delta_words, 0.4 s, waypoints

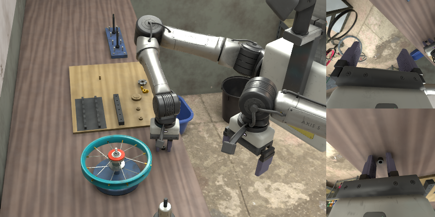R 44 965 1087, -1 100 -1, -100 -1 -3, 27. L 230 690 748, 0 100 0, -64 0 77, 94. Base. Camera 1830, 3 60 80, 100 -5 0

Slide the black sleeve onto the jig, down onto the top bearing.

R right 0 close 27 B500500500
